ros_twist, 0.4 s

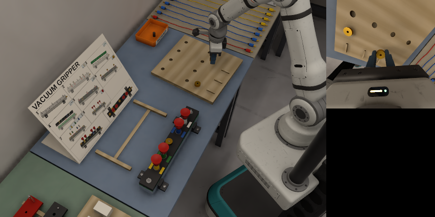R 534 28 87, 0 -1 -100, 81 -59 1, 24. Base. Camera -238 788 1177, 49 -32 -81, -54 -84 0

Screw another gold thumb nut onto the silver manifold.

twist: {linear: {x: -0.123, y: 0.170, z: 0.042}, angular: {x: 0.02, y: 0.01, z: 1.85}}
gripper: {position: 0.000}
cmd_vel: {linear: {x: 0.000, y: 0.000}, angular: {z: 0.000}}
